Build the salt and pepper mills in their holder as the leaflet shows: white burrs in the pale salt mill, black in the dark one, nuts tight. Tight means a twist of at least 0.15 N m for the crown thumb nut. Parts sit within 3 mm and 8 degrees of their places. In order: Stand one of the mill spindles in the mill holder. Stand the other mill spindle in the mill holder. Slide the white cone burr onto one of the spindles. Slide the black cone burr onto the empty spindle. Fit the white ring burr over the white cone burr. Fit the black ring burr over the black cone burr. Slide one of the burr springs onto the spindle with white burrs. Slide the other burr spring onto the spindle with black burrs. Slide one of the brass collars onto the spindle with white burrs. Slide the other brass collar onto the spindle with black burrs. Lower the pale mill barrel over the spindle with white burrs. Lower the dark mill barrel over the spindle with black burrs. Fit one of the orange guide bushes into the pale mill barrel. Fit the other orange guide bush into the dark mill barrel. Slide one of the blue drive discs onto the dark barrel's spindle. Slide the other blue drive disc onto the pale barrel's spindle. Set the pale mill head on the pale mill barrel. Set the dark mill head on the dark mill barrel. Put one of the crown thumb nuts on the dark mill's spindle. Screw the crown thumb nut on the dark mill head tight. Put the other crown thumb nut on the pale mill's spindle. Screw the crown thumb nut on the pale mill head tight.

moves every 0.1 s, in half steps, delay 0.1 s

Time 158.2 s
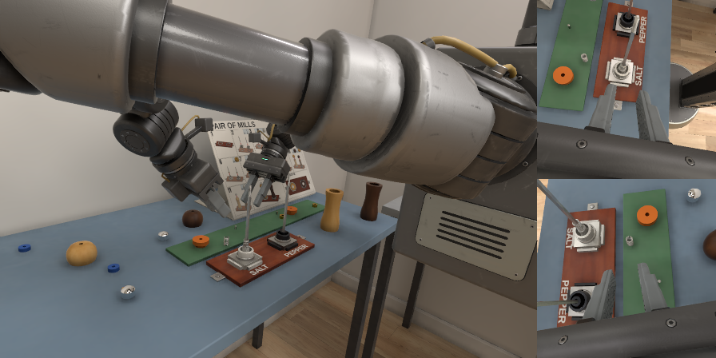C516 R491579439467577445415500552028e570499489 L481561393546577545569500428026e453493299

R476536471500508500500
R485522480
R492510490
hold
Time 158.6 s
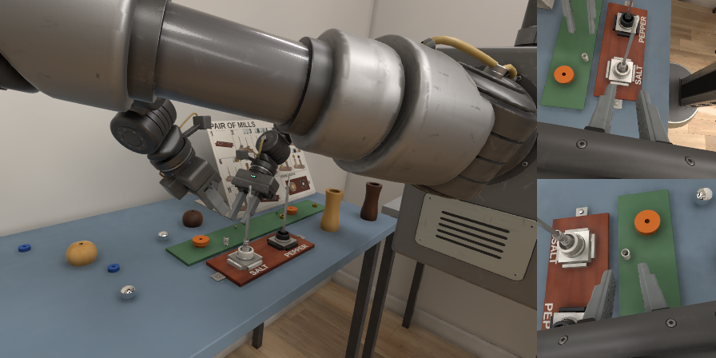C516 R486586433465577446417501555028e566504486 L481561393546577545569500428026e453493299

hold
hold
hold
hold
R488504482
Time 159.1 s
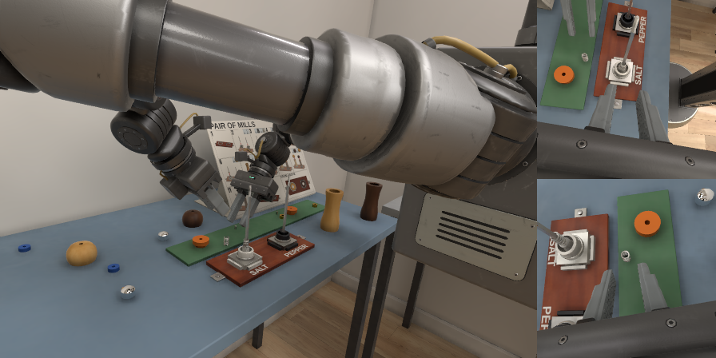C516 R486586433465577446417500555028e566504486 L481561393546577545569500428026e453493299

R476512464
R474526457
R477536467
R488538479
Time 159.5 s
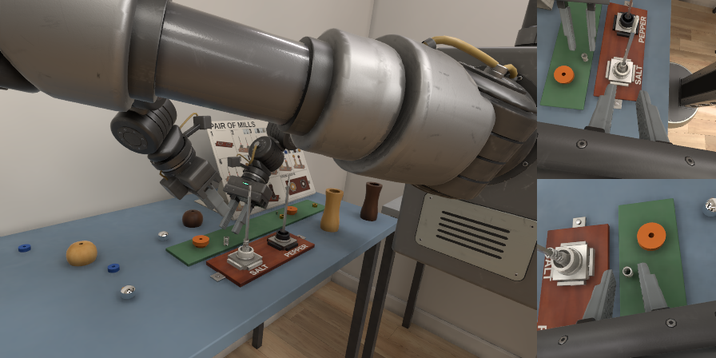C516 R481591426465577446417501555028e561508480 L481561393546577545569500428026e453493299

R496528492501502503500
R500514500
R500504500
hold
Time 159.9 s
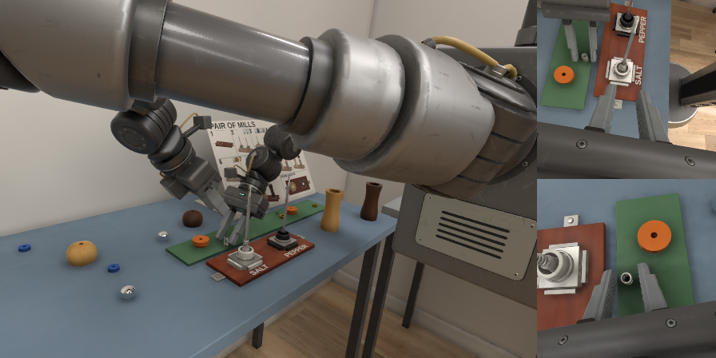C516 R481595425464577447417500556028e560511479 L481561393546577545569500428026e453493299

hold
hold
R502500501500500500479
hold
hold
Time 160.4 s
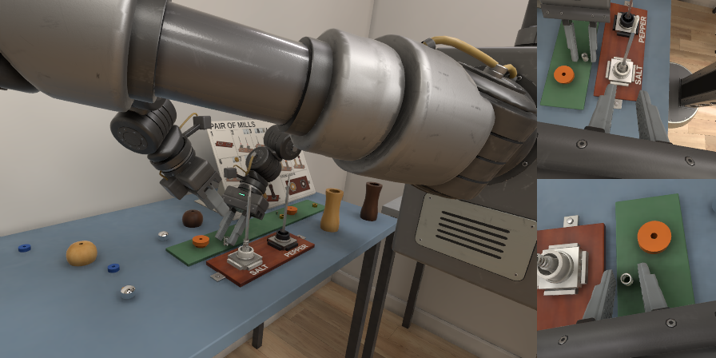C516 R480595425464577447417500556028e560511479 L481561393546577545569500428026e453493299

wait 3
R500498500
hold
hold
R500500500500500500492
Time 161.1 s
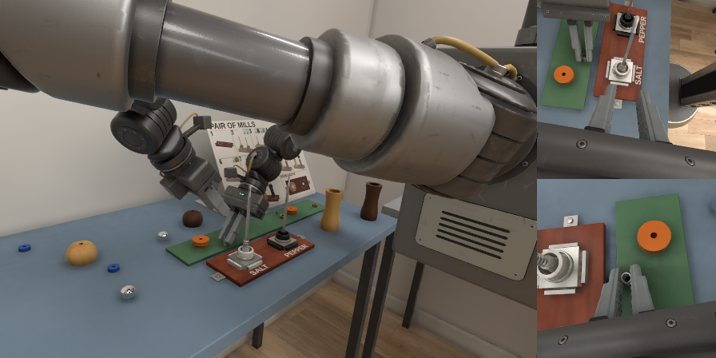C516 R480595425464577447417500556011e560511479 L481561393546577545569500428026e453493299

hold
R500496500
R501478498
R503454502500498500500
R511430512
R521414522498496499500
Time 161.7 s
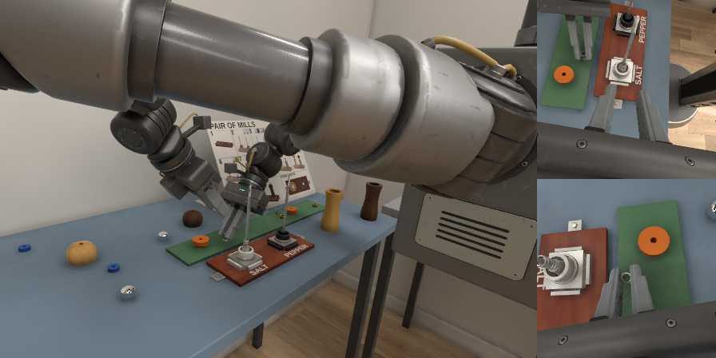C516 R481589425464577447417499555011e562505481 L481561393546577545569500428026e453493299

R532406534498492499500
R543412544500490500500
R551418550500492500500
R558422550500494500500e562434538
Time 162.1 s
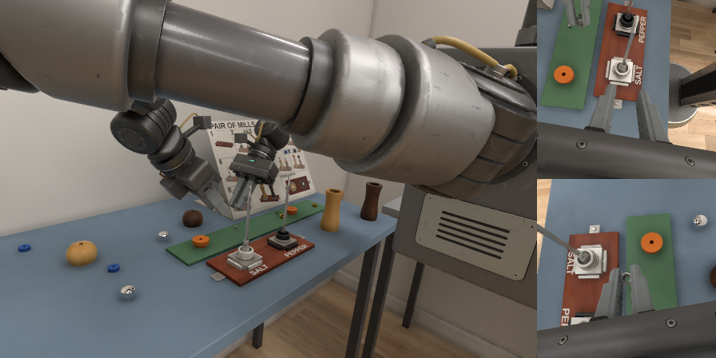C516 R488570433466577445414499551011e571492488 L481561393546577545569500428026e453493299

R567426544
R577430536
R584440519499502497500
R586450506499504497500
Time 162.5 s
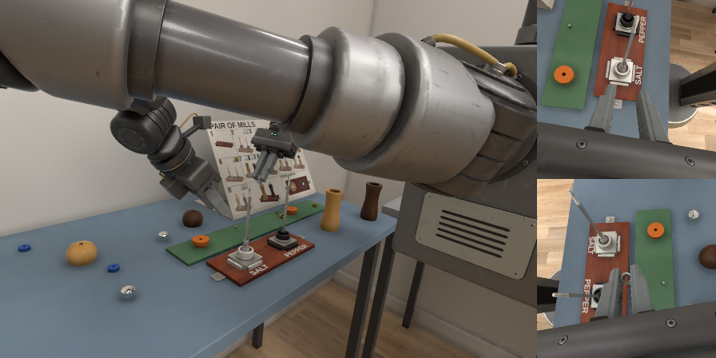C516 R502556441467577445413499550011e587480496 L481561393546577545569500428026e453493299

R576464492498506499500
R565476484500508500500
R546488483500506500500
R529494486500504500500
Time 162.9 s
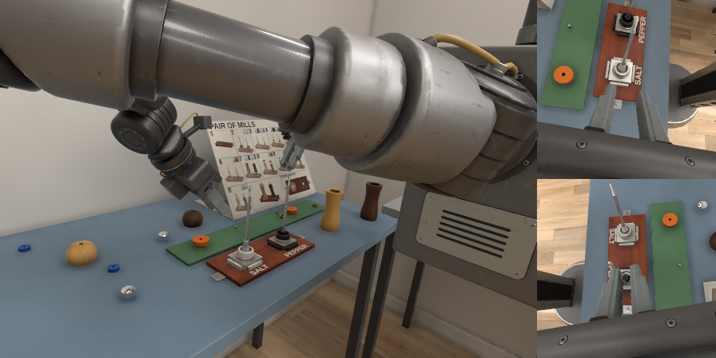C516 R517549439464577447416499555011e599476500 L481561393546577545569500428026e453493299

R515500493
hold
R500500500
hold
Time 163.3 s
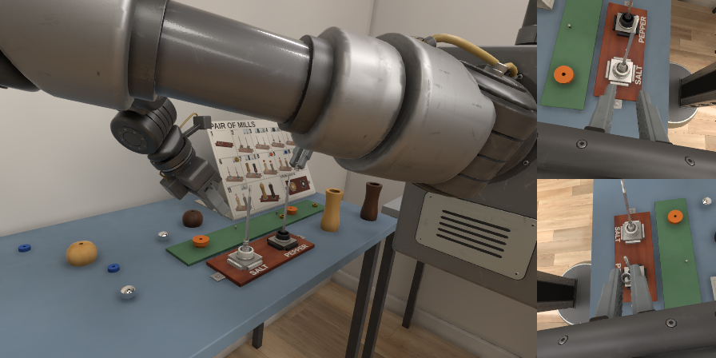C516 R519548438464577447417499556011e600476501 L481561393546577545569500428026e453493299

hold
R488500482
R478500465498500499500e463492479
R476504461e462496481
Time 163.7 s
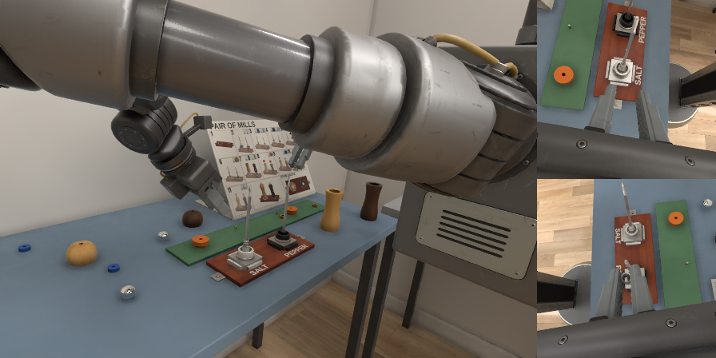C516 R517548435464576446417500555011e596475499 L481561393546577545569500428026e453493299

R480510472 L499500497
R490518486
R499526497
R502542501
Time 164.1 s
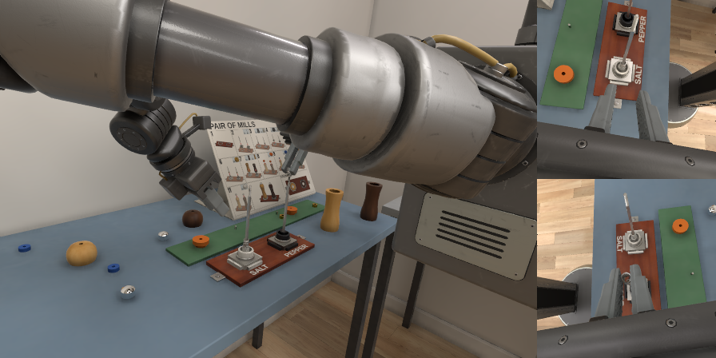C516 R515552431465576446417500555011e592477498 L481561393546577545569500428026e453493299

R502558501
R500576500
R500586500
R500590500e476556500
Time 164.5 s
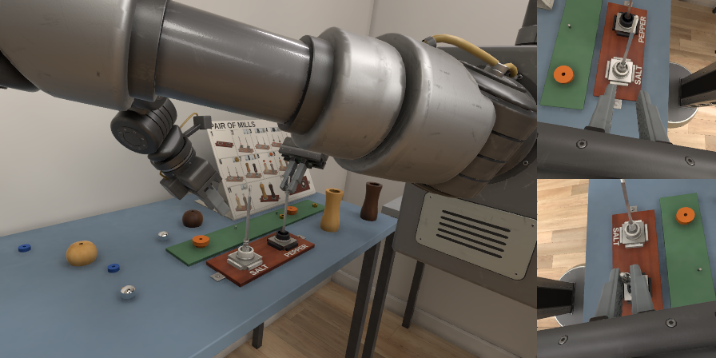C516 R515566431465576446417500555011e588487499 L481561393546577545569500428026e453493299

R502586501e480556501
R501574498
R501560498
R500542500
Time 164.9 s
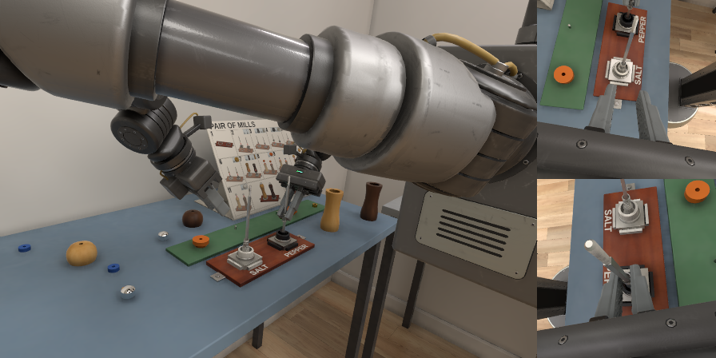C516 R515582431464576446417500555011e585498500 L481561393546577545569500428026e453493299

R500528500
R500514500
hold
hold
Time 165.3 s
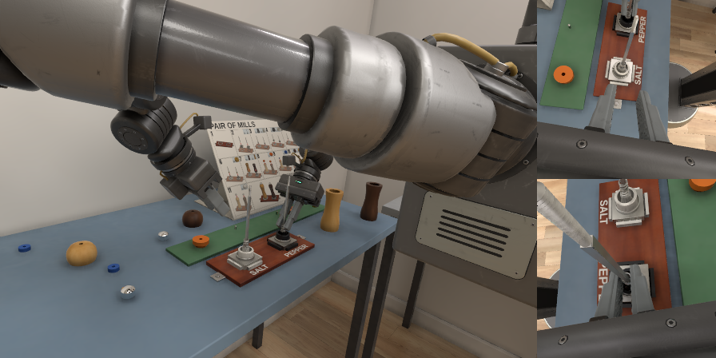C516 R515586431464576446417500555011e585501500 L481561393546577545569500428026e453493299

hold
R500498500500500500515
hold
R500500500
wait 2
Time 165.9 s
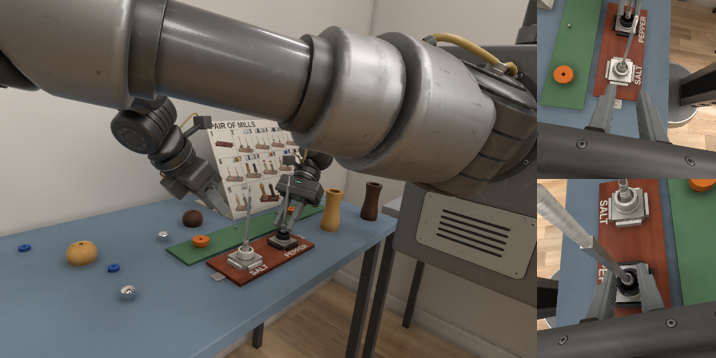C516 R515586431464576446417500555026e585501500 L481561393546577545569500428026e453493299

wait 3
R510484514500500500507 L501506513500508500507
R520470531 L501512530500516500500
R528458554500502500500 L505522559500524500500e483492588
R535458573500506500500 L508530583500526500500e486490619
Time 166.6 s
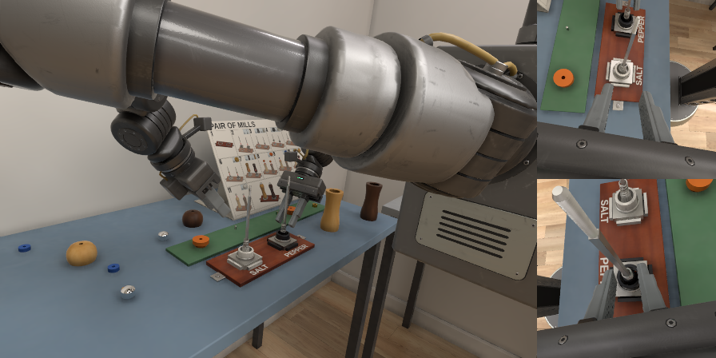C516 R517582435464577446417500556033e591497502 L481563397550576541564500423033e451492309

R535462590500510500500 L512534598500522500500e491500630
R531474599500512500500 L516532603500514500500
R525486605500514500500e568486521 L522528605
R522498605500516500500 L527526606502498501500
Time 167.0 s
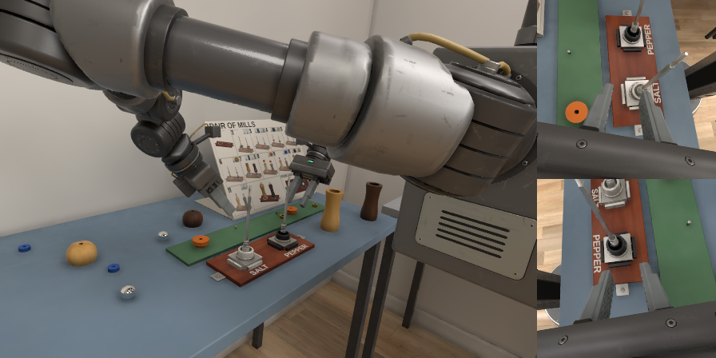C516 R524575453460576449421500562033e607492508 L484569417555576533552499415033e450493335

R525508605500516500500 L534524606
R533518603501516498500 L539526602502494501500
R538522599500514500500e561526513 L544524601502498501500
R546524595500510500500e564530513 L548526596500504500500
